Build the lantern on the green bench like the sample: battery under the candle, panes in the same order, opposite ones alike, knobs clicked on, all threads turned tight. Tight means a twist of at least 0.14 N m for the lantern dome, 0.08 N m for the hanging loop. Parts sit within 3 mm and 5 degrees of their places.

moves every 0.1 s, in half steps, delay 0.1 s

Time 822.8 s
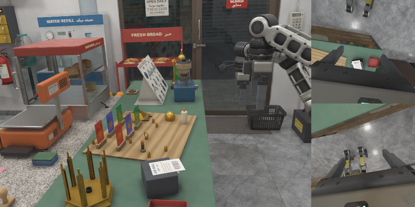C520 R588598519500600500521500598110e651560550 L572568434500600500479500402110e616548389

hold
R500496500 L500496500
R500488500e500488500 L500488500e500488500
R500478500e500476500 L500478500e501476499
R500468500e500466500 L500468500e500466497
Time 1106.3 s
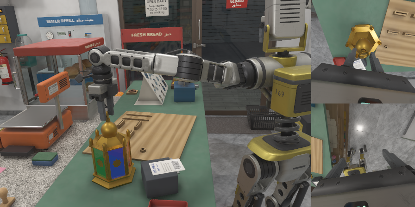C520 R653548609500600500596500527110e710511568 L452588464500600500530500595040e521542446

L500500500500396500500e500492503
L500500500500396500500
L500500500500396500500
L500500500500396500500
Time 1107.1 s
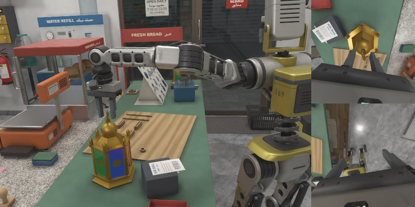C520 R653548609500600500596500527110e710511568 L452588464500600500408500539040e522536448

L500500500500472500500
L500500500
L500500500500500500460
hold
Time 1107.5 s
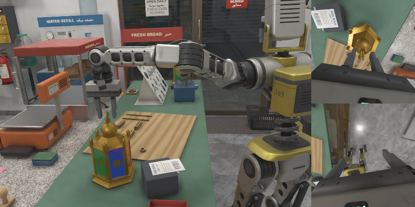C520 R653548609500600500596500527110e710511568 L452588464500600500400500509040e523535449

hold
L500500500
L500500500500504500500
L500500500500536500500
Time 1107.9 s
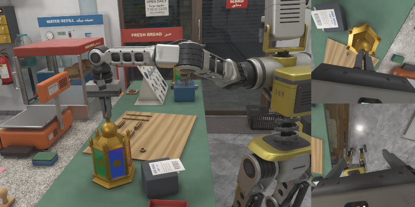C520 R653548609500600500596500527110e710511568 L452588464500600500400500509005e523535449

L500500500500576500500
L500500500500598500500
L500500500500604500500e496520493
L500500500500604500500
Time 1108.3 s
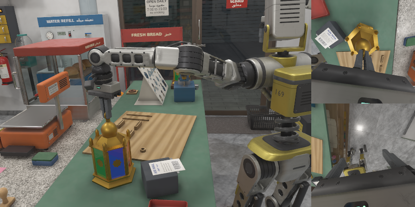C520 R653548609500600500596500527110e710511568 L452588464500600500421500561005e522537448

L501500499500604500500
L501500499500604500500
L501500499500604500500
L501500499500604500500e497518494
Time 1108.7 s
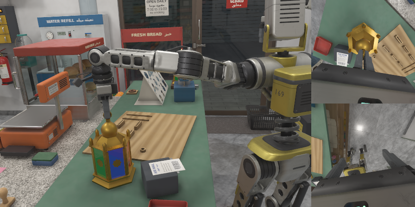C520 R653548609500600500596500527110e710511568 L452588465500600500478500598005e522540447

L501500499500604500500
L501500499500604500500
L501500499500604500500
L501502499500606500500
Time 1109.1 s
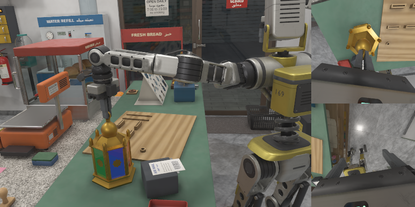C520 R653548609500600500596500527110e710511568 L452588465500600501561500579005e521543446

L500502497499606499500
L500502497499604499500e497512500
L500502497500600500500
L500502497499568501500
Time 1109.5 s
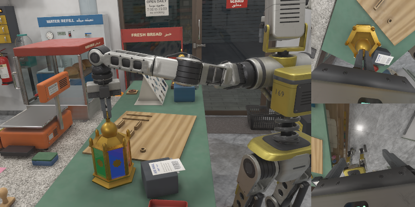C520 R653548609500600500596500527110e710511568 L452588465500600501599500513005e521545446

L500502497499528501500
hold
hold
L500500500500500500500
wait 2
